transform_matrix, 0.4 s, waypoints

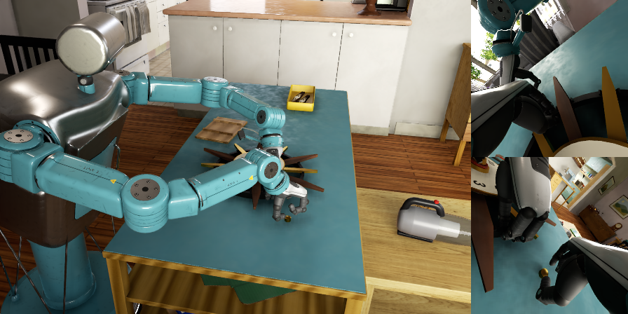R 740 -4 10, 0 0 -100, 77 64 0, 15, tips 17 25 107, 17 68 108, 6 43 74. L 671 87 17, 0 0 -100, -32 95 0, 1, tips 16 -38 124, 20 -55 125, 6 -54 125. Base. Camera 772 -893 655, -18 87 -47, 98 21 1
right matrix: -0.641 0.767 0.003 0.740 0.767 0.641 0.000 -0.004 -0.002 0.002 -1.000 0.010; gripper: 0.015; thumb: 0.017 0.025 0.107; index: 0.017 0.068 0.108; middle: 0.006 0.043 0.074
left matrix: -0.946 -0.323 0.002 0.671 -0.323 0.946 0.001 0.087 -0.002 0.000 -1.000 0.017; gripper: 0.001; thumb: 0.016 -0.038 0.124; index: 0.020 -0.055 0.125; middle: 0.006 -0.054 0.125
base: 0.000 0.000 0.000

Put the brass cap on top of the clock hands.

right matrix: -0.642 0.767 0.005 0.738 0.767 0.642 0.001 -0.003 -0.003 0.004 -1.000 -0.003; gripper: 0.009; thumb: 0.018 0.030 0.107; index: 0.018 0.063 0.108
left matrix: -0.946 -0.323 0.002 0.671 -0.323 0.946 0.002 0.087 -0.003 0.001 -1.000 0.021; gripper: 0.000; thumb: 0.019 -0.066 0.109; index: 0.020 -0.035 0.115; middle: 0.005 -0.043 0.118
